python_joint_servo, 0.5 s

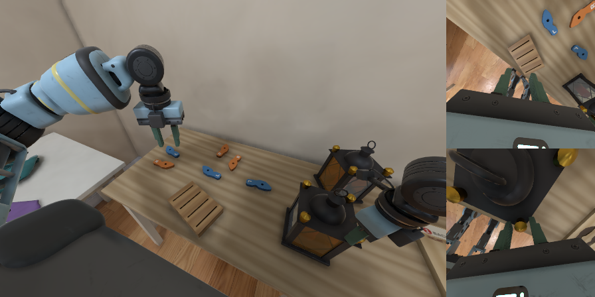R joints -41 135 55 118 100 -69 27, 431 -218 189, 0 0 -100, 64 -77 0, 36. L joints 121 63 -81 111 101 -105 -103, 439 324 312, -1 0 -100, 44 -90 0, 38. Torso joints 442. Base. Head 23 40. Camera 172 33 592, 70 30 -65, 39 -92 0
right.servo_j([-0.708, 2.361, 0.967, 2.067, 1.751, -1.196, 0.463])
right.gripper.move(0.036)
left.servo_j([2.117, 1.091, -1.406, 1.944, 1.757, -1.829, -1.806])
left.gripper.move(0.038)
torso.move(0.442)
base.move(0.000, 0.000, 0.000)
head.move(0.400, 0.705)

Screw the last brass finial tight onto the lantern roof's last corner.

right.servo_j([-0.710, 2.361, 0.970, 2.067, 1.750, -1.199, 0.287])
right.gripper.move(0.000)
